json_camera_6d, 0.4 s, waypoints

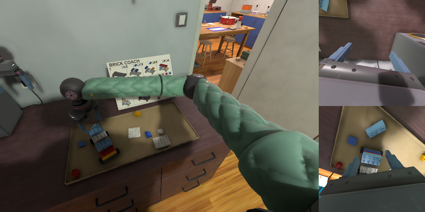R -328 91 650, 0 75 66, 42 -60 68, 75. L -653 -80 604, -1 75 66, -98 13 -16, 110. Camera 607, 1 -75 -66
{"right": {"position": [-0.328, 0.091, 0.650], "rotation": [-0.907, -0.279, 0.317, 0.422, -0.601, 0.679], "gripper": 0.075}, "left": {"position": [-0.653, -0.080, 0.604], "rotation": [0.208, 0.649, -0.732, -0.978, 0.134, -0.160], "gripper": 0.110}}

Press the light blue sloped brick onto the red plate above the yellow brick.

{"right": {"position": [-0.367, 0.078, 0.701], "rotation": [-0.981, -0.135, 0.140, 0.195, -0.650, 0.735], "gripper": 0.075}, "left": {"position": [-0.652, -0.080, 0.604], "rotation": [0.208, 0.649, -0.732, -0.978, 0.134, -0.159], "gripper": 0.110}}
